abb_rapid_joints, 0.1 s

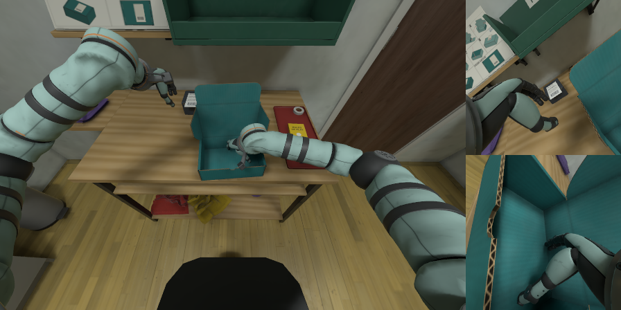R joints 70 35 -67 94 61 -75 47, 554 -24 803, 14 -23 -96, 68 73 -7, 81, tips 13 -15 101, 18 93 102, 4 94 103. L joints 70 58 -34 112 82 -104 98, 585 182 1043, 19 -16 -97, -98 -11 -17, 35, tips 13 -15 104, 18 -63 105, 4 -63 105. Torso joints 201. Base. Head 0 43. Camera 168 1 1312, 60 0 -80, 0 -100 0
T_ROB_R: MoveAbsJ [70.3,34.6,-66.7,94.0,61.4,-75.2,46.5], vmax, fine, tool0;
T_ROB_R: g_MoveTo 80.6;
T_ROB_R: Set_thumb [13.1,-14.7,101.2];
T_ROB_R: Set_index [18.1,93.2,101.6];
T_ROB_R: Set_middle [3.7,93.8,103.4];
T_ROB_L: MoveAbsJ [70.2,58.3,-34.1,111.7,81.8,-104.3,97.9], vmax, fine, tool0;
T_ROB_L: g_MoveTo 35.2;
T_ROB_L: Set_thumb [12.6,-15.4,104.0];
T_ROB_L: Set_index [17.7,-63.3,105.2];
T_ROB_L: Set_middle [3.7,-63.2,104.9];
Set_torso [200.6];
Set_base [0.0,0.0,0.0];
Set_head [0.0,42.8];

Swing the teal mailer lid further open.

T_ROB_R: MoveAbsJ [70.4,34.4,-66.7,93.5,61.3,-74.8,46.2], vmax, fine, tool0;
T_ROB_R: Set_thumb [13.1,-14.9,101.2];
T_ROB_R: Set_index [17.8,93.6,101.6];
T_ROB_R: Set_middle [3.4,93.9,102.9];
T_ROB_L: MoveAbsJ [73.7,55.7,-36.1,110.3,82.2,-106.9,100.2], vmax, fine, tool0;
T_ROB_L: g_MoveTo 35.6;
T_ROB_L: Set_thumb [12.7,-15.2,104.0];
T_ROB_L: Set_index [17.6,-63.5,105.0];
T_ROB_L: Set_middle [3.7,-62.9,104.8];
Set_base [0.0,-0.1,0.0];
